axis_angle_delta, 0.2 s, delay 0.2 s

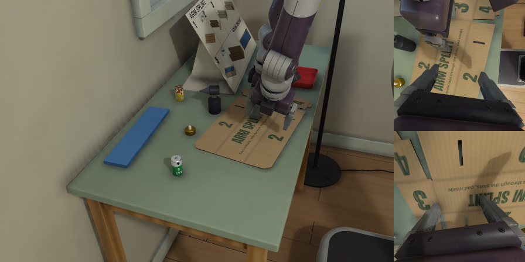R 475 -93 16, 10 -1 -100, 9 100 0, 94. L 427 29 62, 15 -40 -91, -97 11 -21, 94. Base. Camera 282 863 620, 32 -75 -58, -93 -35 -6

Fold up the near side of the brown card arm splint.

right position: -0.6 -0.2 -1.3; rotation: -0.54 0.45 0.71 2.0; gripper: 9.4
left position: -2.1 0.2 -3.7; rotation: 0.09 0.91 -0.41 5.8
base: 0.0 0.0 0.0
